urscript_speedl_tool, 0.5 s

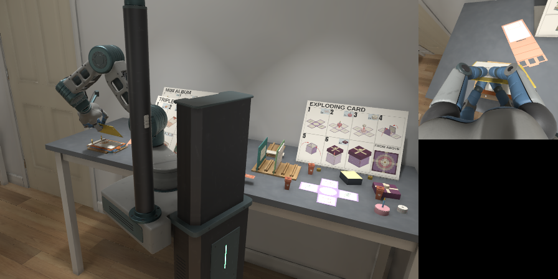R -527 433 1400, 7 67 74, 48 63 -61, 12, tips 0 -15 157, 15 0 157, 0 16 157, -15 0 157. Base. Camera 557, 1 33 94, 100 -3 0

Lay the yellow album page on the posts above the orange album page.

speedl(in_tool([-0.028, 0.037, 0.030, 0.00, -0.01, -0.03]), a=5)
rq_move(255)
set_thumb([0.000, 0.000, 0.000])
set_index([0.000, 0.000, 0.000])
set_middle([0.000, 0.000, 0.000])
set_ring([0.000, 0.000, 0.000])
set_base([0.000, 0.000, 0.000])
